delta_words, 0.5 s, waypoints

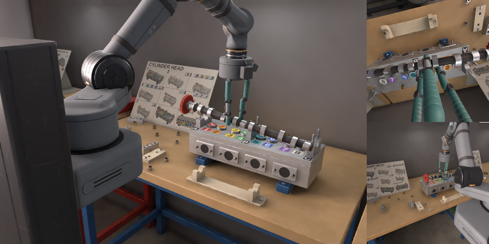R 159 351 994, -1 100 -1, -99 -1 11, 39. Base. Camera 1359, 0 34 94, 100 0 0

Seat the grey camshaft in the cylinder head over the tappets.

R right 45 down 14 away 60 tipright 1 close 19 B500500500
